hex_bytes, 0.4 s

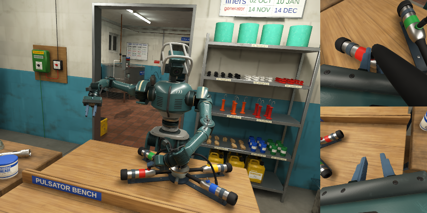R -396 372 1171, 7 71 -70, -99 0 -10, 32. L -5 542 933, -64 55 53, 76 35 55, 14. Base. Camera 633, 2 24 97, 100 -8 0

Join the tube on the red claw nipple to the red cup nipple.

800800800800800800B6379680386B7F17BD80DFFD7FE802803
